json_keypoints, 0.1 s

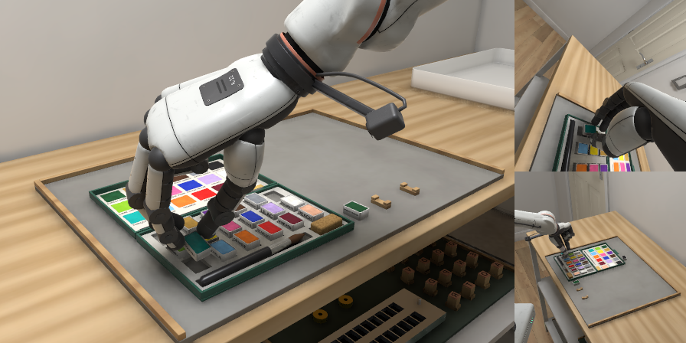R 311 441 61, 30 13 -95, -12 99 10, 13, tips 21 50 177, 33 85 179, 9 82 177, -15 59 84, -31 57 76. Base. Camera -175 458 339, 90 -17 -41, -19 -98 -1
{"arm": {"points": [275.1, 425.1, 174.2, 312.8, 425.1, 59.1, 308.9, 457.4, 62.5], "thumb": [20.9, 49.5, 176.7], "index": [33.4, 85.0, 178.6], "middle": [8.9, 82.1, 176.6], "ring": [-14.5, 59.1, 83.6], "little": [-30.9, 57.4, 76.4]}, "base": [0.0, 0.0, 0.000]}

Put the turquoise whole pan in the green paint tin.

{"arm": {"points": [274.1, 424.0, 170.8, 312.0, 431.9, 56.8, 309.8, 451.7, 59.2], "thumb": [22.1, 53.5, 175.8], "index": [32.6, 80.4, 177.4], "middle": [8.9, 82.9, 176.7], "ring": [-14.4, 58.6, 83.8], "little": [-30.1, 57.2, 77.0]}}
